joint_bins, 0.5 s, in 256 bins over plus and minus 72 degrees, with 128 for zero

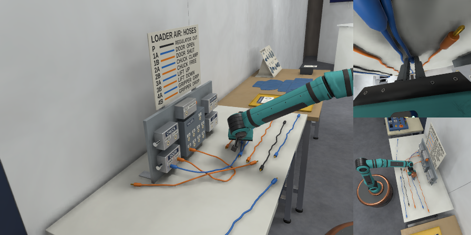R joints -18 5 114 -51 65 108, 702 40 17, 29 -65 -70, 91 42 0, 13. Camera 63 1135 650, 66 -66 -36, -73 -68 -8

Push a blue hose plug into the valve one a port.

128 125 127 128 127 121 1
